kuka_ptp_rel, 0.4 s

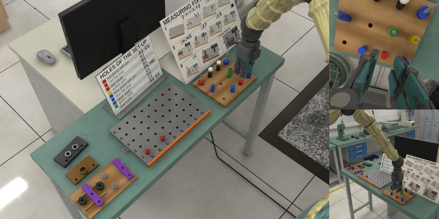R joints 124 18 -17 88 8 -34 -37, 757 -546 106, 1 1 -100, 10 -99 0, 30. Torso joints 767. Camera 136 357 1212, 48 -38 -79, -64 -77 -3

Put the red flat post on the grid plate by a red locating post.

PTP_REL {A1 -3.26, A2 0.44, A3 1.00, A4 -0.97, A5 0.02, A6 2.48, A7 0.20}
